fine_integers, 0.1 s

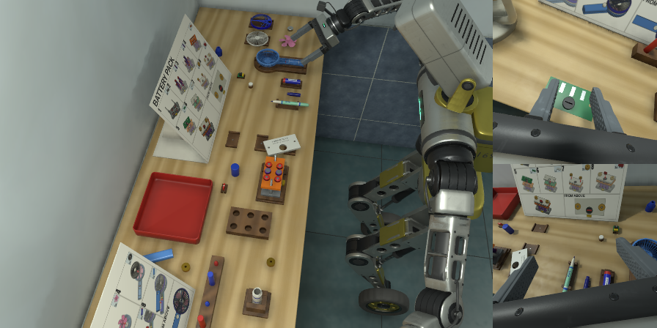R 458 -300 219, 76 30 -57, 37 -93 0, 110. L 406 719 97, 72 13 -69, 17 -98 0, 44. Base. Camera 428 859 1224, 10 -55 -83, -99 -17 -1
45842,-29961,21931,-25935,-5066,-13547,11000,40594,71917,9654,-28119,-2453,-12137,4427,0,0,0

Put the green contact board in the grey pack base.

45837,-29962,19497,-25931,-5057,-13549,11000,40651,71896,7227,-28117,-2443,-12143,4427,-7,0,0
